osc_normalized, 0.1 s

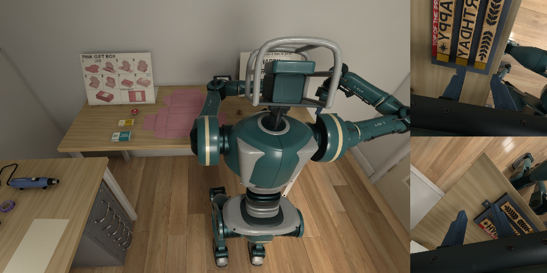R 342 -359 145, 1 0 -100, -86 50 -1, 42. L 314 -136 95, 0 0 -100, -100 -1 0, 43. Base. Camera -450 231 801, 69 -1 -72, -3 -100 -1

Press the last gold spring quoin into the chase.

[0.000, 0.000, 0.000, 0.000, 0.000, 0.000, 0.24, 0.036, -0.066, 0.139, 0.000, 0.000, 0.000, -0.27, 0.000, 0.000, 0.000]
